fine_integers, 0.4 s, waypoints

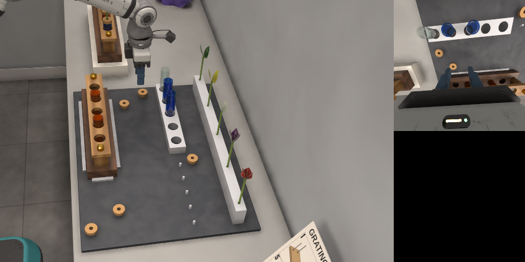R 641 207 169, 0 0 -100, -1 -100 0, 41. Base. Camera 481 -999 1154, 21 68 -70, 98 -20 9
64115,20748,16882,-31415,102,46,4131,0,0,0

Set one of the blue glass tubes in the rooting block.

73073,22499,16123,-31403,91,-44,4131,3,0,0
